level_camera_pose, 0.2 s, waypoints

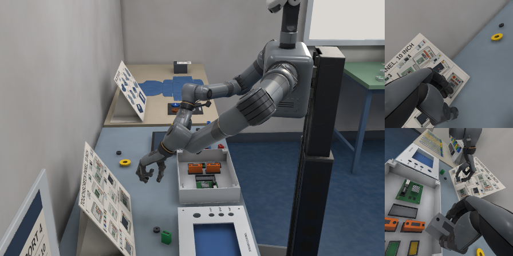R -34 777 1604, -1 100 1, -42 1 -91, 31, tips 17 22 123, 26 70 125, 6 70 124, -14 43 56. L -146 786 1295, 1 100 0, 99 -1 -14, 30, tips 17 -23 123, 26 -70 125, 6 -70 125, -13 -40 67. Base. Camera 928, 0 41 91, 100 -1 0
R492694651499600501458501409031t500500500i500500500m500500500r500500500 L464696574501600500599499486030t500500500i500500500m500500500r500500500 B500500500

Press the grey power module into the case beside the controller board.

R502694641499600500481500402017t501513497i500494499m500495498 Lt500501500
